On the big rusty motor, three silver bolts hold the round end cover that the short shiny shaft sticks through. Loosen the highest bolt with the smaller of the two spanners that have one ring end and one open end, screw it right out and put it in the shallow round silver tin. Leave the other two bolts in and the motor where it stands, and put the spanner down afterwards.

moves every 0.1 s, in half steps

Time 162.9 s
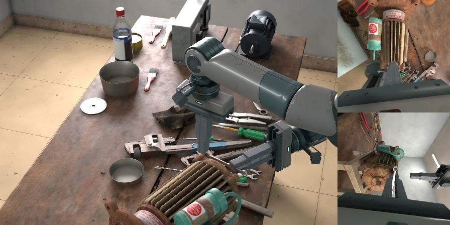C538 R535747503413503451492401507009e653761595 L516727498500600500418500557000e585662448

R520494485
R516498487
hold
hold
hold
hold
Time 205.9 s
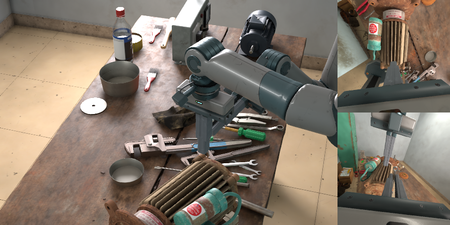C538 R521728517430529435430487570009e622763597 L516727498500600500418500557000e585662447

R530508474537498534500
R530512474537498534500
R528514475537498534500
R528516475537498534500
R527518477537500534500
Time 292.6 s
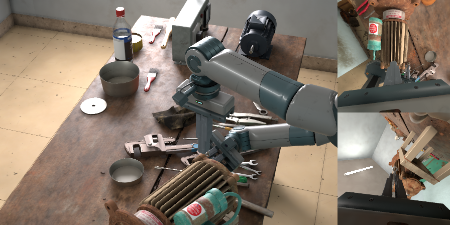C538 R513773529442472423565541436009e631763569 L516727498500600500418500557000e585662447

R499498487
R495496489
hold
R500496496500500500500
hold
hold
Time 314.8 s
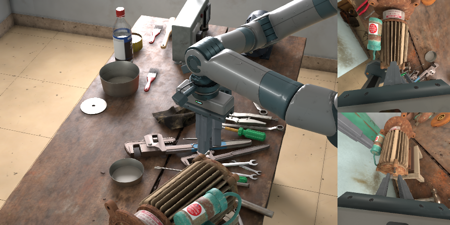C538 R524748525500561421447567552029e576728643 L516727498500600500418500557000e585662447

hold
hold
hold
R499500492
R495502485
R493504479
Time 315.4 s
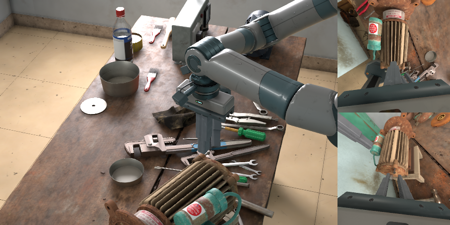C538 R523749524500561421447567552029e576728641 L516727498500600500418500557000e585662447

R491504480500500500497
R491504480
R492506482
R495504485
hold
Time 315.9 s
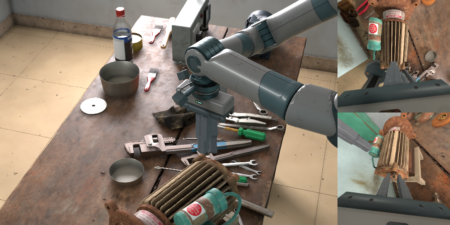C538 R521750520500561421447567552026e574730637 L516727498500600500418500557000e585662447

hold
hold
R504496500500500500474
hold
hold
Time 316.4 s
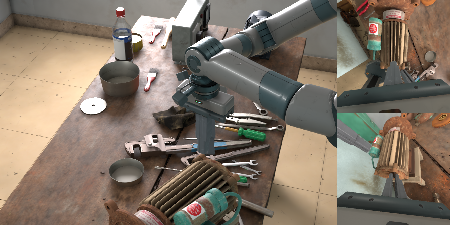C538 R521750519500561421447567552009e573730637 L516727498500600500418500557000e585662447

R504496498
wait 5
R506496498
hold
hold
R507496501498500501500
R510496502
R511496504
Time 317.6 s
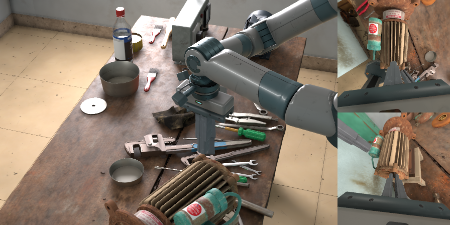C538 R521750519499560420447567552009e574730637 L516727498500600500418500557000e585662447

R511496506
hold
hold
hold
hold
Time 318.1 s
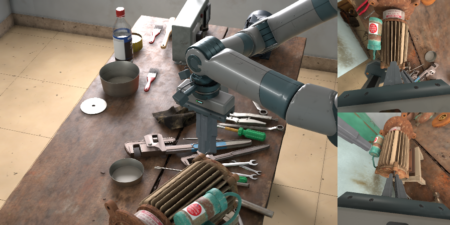C538 R522750520500560420447567551009e575730638 L516726498500600500418500557000e585662447

hold
R504498498
R508496503
R515496509
R518496516
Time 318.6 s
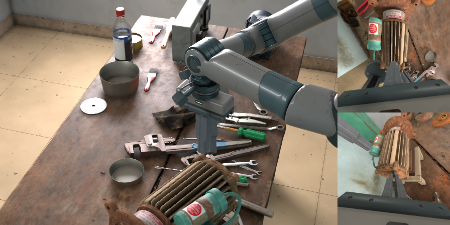C538 R522750521500560420447567551009e575730639 L516727498500600500418500557000e585662447

R520498522
R511500535501500502500
R495504554503500503500
R471514574509500507500
R444528586516500511500
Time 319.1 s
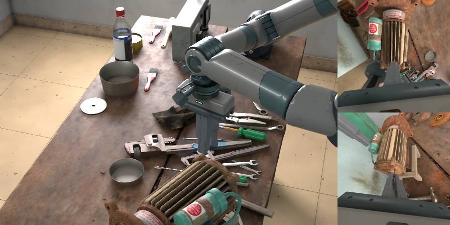C538 R523751528499561421446566552009e578726646 L516727498500600500418500557000e585662447

R421540589520498515500
R409550587523498518500
R404558579524498520500
R401566569527500523500
R400570561530500524500
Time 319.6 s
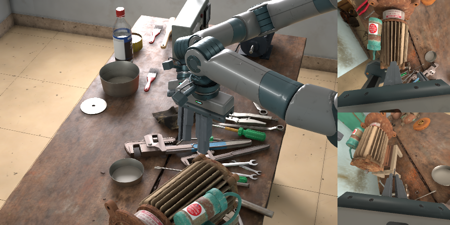C538 R505761546493571430439552559009e574720648 L516727498500600500418500557000e585662447

R399576555530500524500
R397578554530500524500
R396580552530500524500
R395580550530500524500
R397580549530500524500
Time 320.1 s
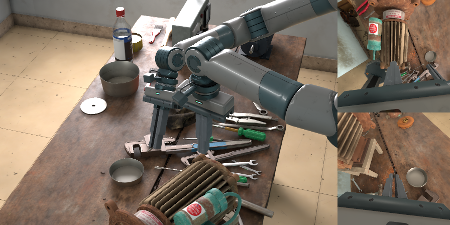C538 R481779558479582447431526567009e567721640 L516727498500600500418500557000e585662447

R399580548529500527500
R404582546529500527500
R418580538525500522500
R446578526517500514500
R471576513
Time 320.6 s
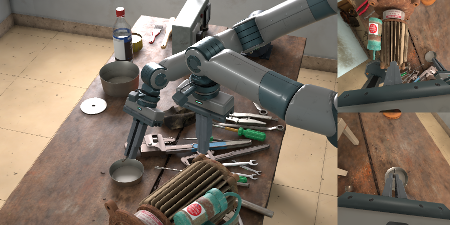C538 R462797567467587462428503569009e561724628 L516727498500600500418500557000e585662447

R489578505
R498574501
R502564499
R504550498
R504534498
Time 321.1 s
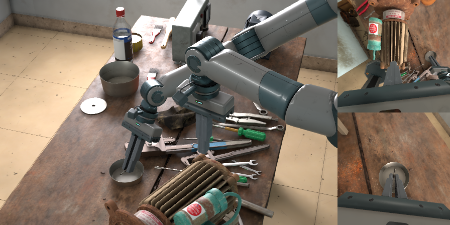C538 R460812568466586463428501569009e561728620 L516727498500600500418500557000e585662447

R504522498
hold
hold
hold
R504502498510500489500
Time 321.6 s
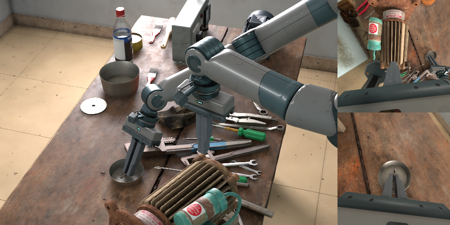C538 R460815568465586464428501570009e561729618 L516727498500600500418500557000e585662447

R504504498522500480500
R504504498520500480500
R504502498512500488519
hold
hold
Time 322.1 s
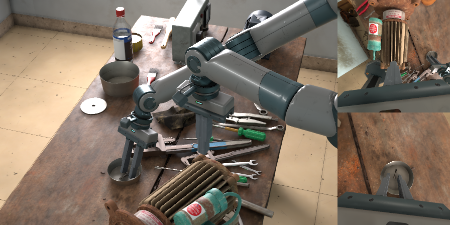C538 R460815568474593472428501569028e555725612 L516727497500600500418500557000e585662447

hold
hold
hold
hold
R504474500 L504478498500496500510
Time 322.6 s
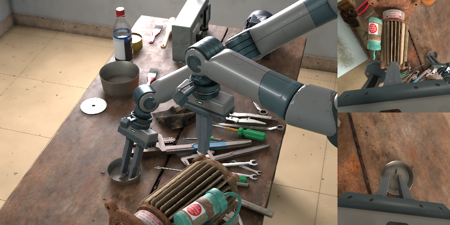C538 R460815568474593472428501569028e555725612 L516727498500600500418500557000e585662447

R504448500 L504460498500492500516
R503424501 L504442498500488500500
R505418502499502503505 L506438499500488500508
R508414503492500508500 L504436500501488502500
R509410507485500515505 L504438498500488500508
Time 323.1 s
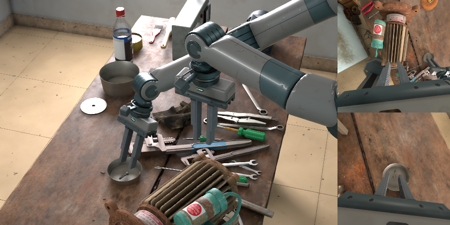C538 R460804568473592472429500570033e556723621 L516718498500600500414500551024e585656447

R511406510476500521500 L504440498500488500500
R516406513471500528506 L504440500500488500508
R516404513467500530500 L504440500500488500500
R519402514468500531506 L504440498500490500500
R517398514468500531500 L506458498500492500500
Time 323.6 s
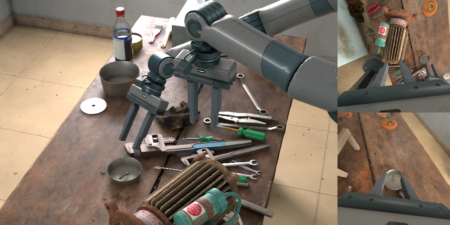C538 R462785570459580457429500570051e568722640 L516705498500600500410500543040e584649448

R516404513470500531500
R512430508477498523500
R508462503486498513500
L502498499
R502494499
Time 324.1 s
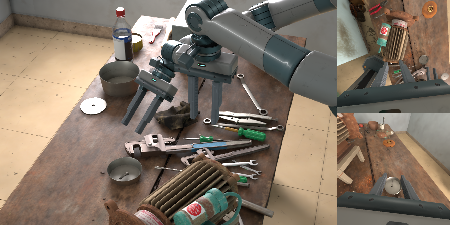C538 R465771573447565445428500570050e576720650 L516702498500600500409500541040e585647448

hold
hold
hold
hold
L508496499
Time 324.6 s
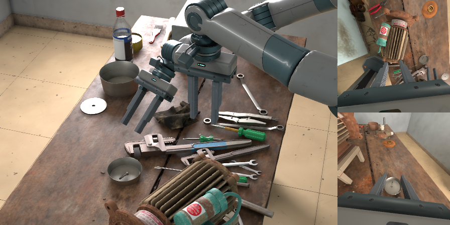C538 R465771573447564445428500570050e576720650 L516701498500600500409500541040e585647448

hold
hold
hold
hold
hold
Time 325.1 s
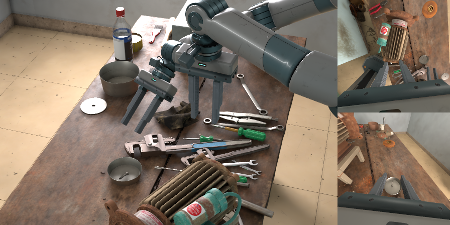C538 R465771573447564445428501570050e576720650 L516701498500600500409500541040e585647448

hold
hold
hold
hold
hold
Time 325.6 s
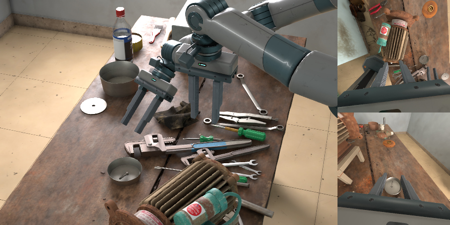C538 R465771573447564445428501570050e576720650 L516701498500600500409500541040e585647448

done
